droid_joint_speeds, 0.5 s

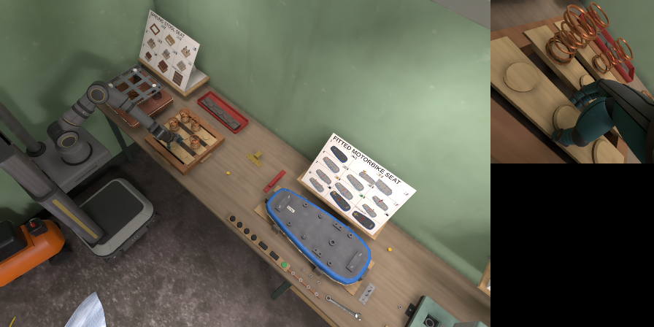R joints 7 51 -43 99 81 45 -95, 447 -264 47, -19 1 -98, 98 -2 -19, 47, tips 13 9 104, 18 68 105, 3 69 105. Torso joints 556. Base. Camera -92 -1107 1515, 42 28 -86, 64 -76 7

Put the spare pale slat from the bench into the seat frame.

[0.00, 0.00, 0.00, 0.00, 0.00, 0.00, -0.01, 0.22, 0.000, -0.028, 0.001, 0.000, 0.023, 0.001, 0.000, 0.017, 0.001, 0.000, 0.000, 0.000, 0.000]
